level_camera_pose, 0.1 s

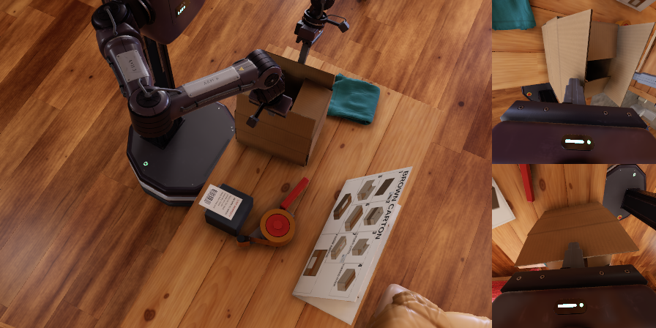R 80 1340 789, 10 97 22, -89 -1 46, 0. L 174 1340 968, -21 88 -42, -40 -47 -79, 0. Base. Camera 1624, 0 91 42, 100 0 0
R520835447510597522411499546000 L543835492479588458460453421000 B500500500

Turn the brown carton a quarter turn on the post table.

L543835492480588458459453422001
